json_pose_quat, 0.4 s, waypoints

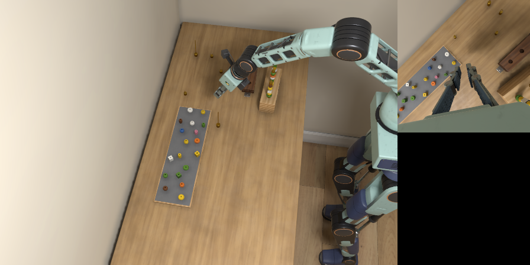R 641 -79 136, 37 -22 -90, -50 -86 0, 19. Base. Camera 483 1000 1468, 13 -55 -83, -98 -18 -3
{"arm": {"position": [0.641, -0.079, 0.136], "rotation": [0.057, 0.942, -0.254, 0.212], "gripper": 0.019}, "base": [0.000, 0.000, 0.000]}

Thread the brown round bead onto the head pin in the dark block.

{"arm": {"position": [0.694, 0.065, 0.118], "rotation": [0.016, 0.970, -0.096, 0.221], "gripper": 0.027}}
